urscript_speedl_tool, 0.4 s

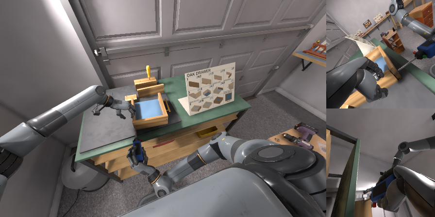R -140 587 221, -27 -3 96, -79 -57 -24, 35, tips 5 23 122, 26 70 124, 6 79 124, -15 71 121. L -219 536 413, 9 100 -1, -96 8 -27, 31, tips 17 -23 123, 26 -69 125, 6 -71 125, -15 -70 121. Base. Camera 634, 0 75 67, 100 0 0

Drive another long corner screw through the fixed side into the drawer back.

speedl(in_tool([-0.001, 0.001, 0.001, 0.00, 0.00, 0.00]), a=5) # right
rq_move(200) # right
set_thumb([0.000, 0.000, 0.000]) # right
set_index([0.000, 0.000, 0.000]) # right
set_middle([0.000, 0.000, 0.000]) # right
set_ring([0.000, 0.000, 0.000]) # right
speedl(in_tool([0.000, 0.000, 0.000, 0.00, 0.00, 0.00]), a=5) # left
rq_move(165) # left
set_thumb([0.000, 0.000, 0.000]) # left
set_index([0.000, -0.002, 0.000]) # left
set_middle([0.000, 0.000, 0.000]) # left
set_ring([0.000, 0.000, 0.000]) # left
set_base([0.000, 0.000, 0.000])
